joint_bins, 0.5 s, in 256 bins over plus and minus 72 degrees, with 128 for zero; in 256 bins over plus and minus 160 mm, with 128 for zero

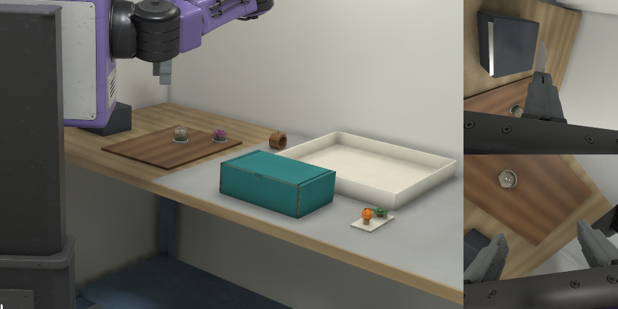R joints 108 46 70 91 -47 -99 -31, 550 -235 213, 0 0 -100, -97 -23 0, 94. L joints 88 16 83 62 -81 -44 -71, 718 -21 203, 53 -47 -71, 53 -47 71, 0. Torso joints 786. Base. Camera -1321 -335 614, 95 -5 -31, -3 -100 5

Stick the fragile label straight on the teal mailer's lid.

128 128 128 128 128 128 128 255 128 128 128 128 128 128 128 0 128 128 128 128
